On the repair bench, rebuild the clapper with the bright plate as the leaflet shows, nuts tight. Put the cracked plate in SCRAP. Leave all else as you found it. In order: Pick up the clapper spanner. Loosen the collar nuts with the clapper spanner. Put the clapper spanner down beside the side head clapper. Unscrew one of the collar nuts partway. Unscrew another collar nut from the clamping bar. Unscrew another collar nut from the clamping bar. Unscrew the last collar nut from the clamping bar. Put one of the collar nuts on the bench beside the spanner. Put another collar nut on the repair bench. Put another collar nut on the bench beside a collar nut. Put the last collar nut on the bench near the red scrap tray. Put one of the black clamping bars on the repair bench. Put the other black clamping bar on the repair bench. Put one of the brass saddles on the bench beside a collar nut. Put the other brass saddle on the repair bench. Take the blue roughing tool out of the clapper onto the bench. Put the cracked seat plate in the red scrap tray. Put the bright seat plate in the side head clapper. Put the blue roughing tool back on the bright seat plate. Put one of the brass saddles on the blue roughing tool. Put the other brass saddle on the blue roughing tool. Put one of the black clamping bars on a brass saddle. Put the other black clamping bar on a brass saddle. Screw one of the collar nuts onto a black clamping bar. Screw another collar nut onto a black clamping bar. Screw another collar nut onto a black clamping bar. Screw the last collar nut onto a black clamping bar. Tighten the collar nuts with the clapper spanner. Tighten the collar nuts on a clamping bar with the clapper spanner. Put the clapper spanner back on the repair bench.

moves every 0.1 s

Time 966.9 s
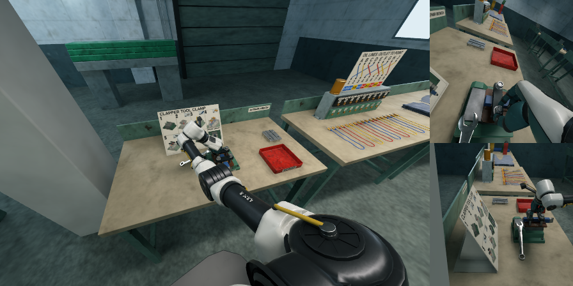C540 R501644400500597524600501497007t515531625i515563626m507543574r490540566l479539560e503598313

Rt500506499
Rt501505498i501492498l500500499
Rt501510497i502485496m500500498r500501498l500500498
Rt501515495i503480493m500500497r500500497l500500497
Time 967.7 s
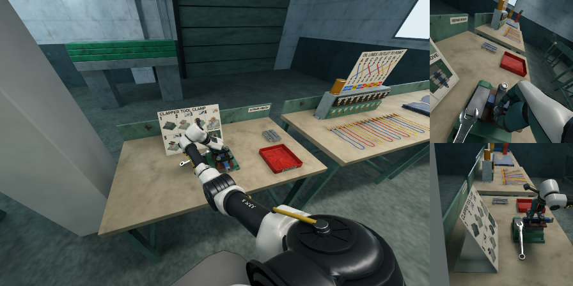C540 R501644400495597523597500523005t515533624i515562626m507543569r491540561l479539555e506606309

R502497499499457499500t502515495m500500497r499500497l500500498
R502497500497448499500
R501497501496442497500m500500497r500501497l500500498
R500497501496440494500
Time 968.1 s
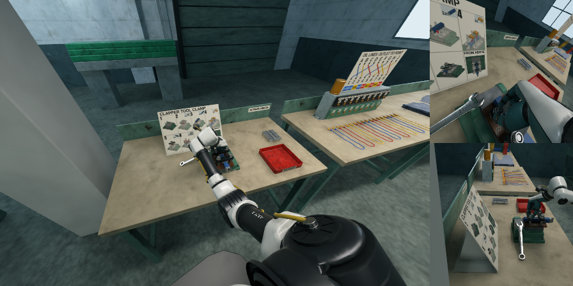C540 R502644400485598511560500580005t515532624i515561626m507544565r490540558l479540553e518619301

R499497501496440491500
R498497501497440488500i503483494m500501498r499501499l500501499
R497497500499441487500
R497497499501440486500
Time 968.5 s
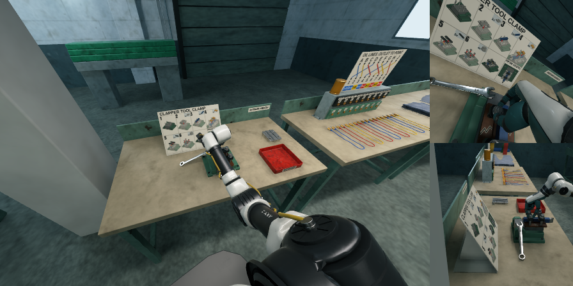C540 R501644400495600500493500600005t515532624i516560626m507544563r490541557l479540552e530620303

R497497498504441487500i503484494r500502499l500501499
R498497497507442489500
R499497497508443491500
R500497496508443493500
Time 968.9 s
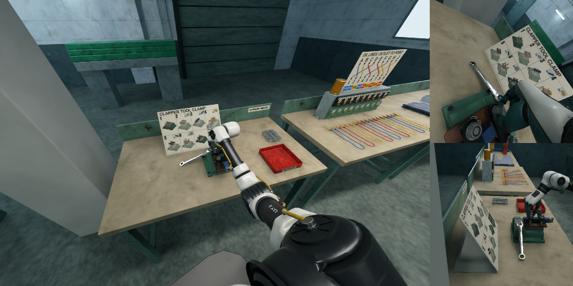C540 R501644400509599512418500558006t516532624i516560626m507545563r490543556l478541551e538616307

R500497497508444496500
R501497497507444498500
R502497498504450500500
R502497499502458500500
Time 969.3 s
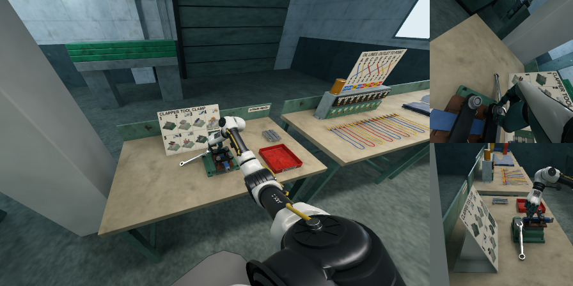C540 R501644400498597524400501491006t517532625i516560626m507545563r490543556l478541551e541608316

R502497499501465500500
R501497499500468500500
R501497499500477500500
R500497498499488500500
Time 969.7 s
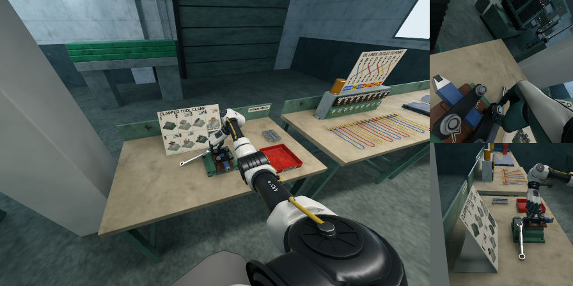C540 R501644400490597522410500457005t518532624i516561626m507545563r490543556l478541551e534595324

Rt497516494
hold
hold
R499497498500505499500t499510497i501489497
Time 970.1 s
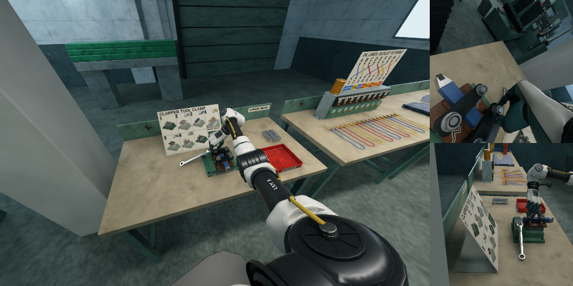C540 R501644400489597521411500454005t517532624i516561626m507545563r490543556l478541551e533593325

R499497498500512499500t500503499i500497499
R499497498500524499500t500499500i500502500
R499498498500533500500t501497500i500504500
R498498498499539500500t500494500i500506500m500500501r500500501l500500501
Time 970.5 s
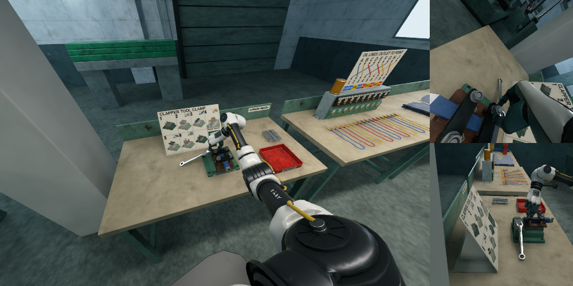C540 R501644400497597524401500486010t517529624i516564626m507545563r490543556l478541551e539603319

R498499498497546500500t499494500i499506500m500499505r500498504l500499503
R498499499495551501500t498497500i499503500m499500506r500499503
R498499500493556503500m499500506r500498506l501498505
R499498501492557505500t499501500m500500506r500500504l500500503
